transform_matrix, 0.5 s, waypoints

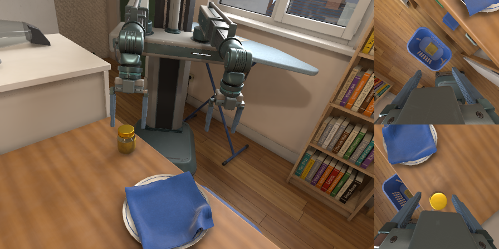R 711 -112 116, 36 2 -93, 5 -100 0, 80. L 668 188 100, 0 0 -100, 3 -100 0, 80. Camera 1319 -5 545, -82 10 -56, 3 99 13
right matrix: 0.931 0.048 0.362 0.711 0.044 -0.999 0.020 -0.112 0.362 -0.002 -0.932 0.116; gripper: 0.080
left matrix: 1.000 0.031 -0.001 0.668 0.031 -1.000 0.000 0.188 -0.001 0.000 -1.000 0.100; gripper: 0.080

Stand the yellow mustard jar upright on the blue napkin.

right matrix: 0.930 0.067 0.360 0.699 0.061 -0.998 0.029 -0.122 0.361 -0.005 -0.932 0.116
left matrix: 1.000 0.031 -0.001 0.668 0.031 -1.000 0.001 0.189 -0.001 -0.001 -1.000 0.100
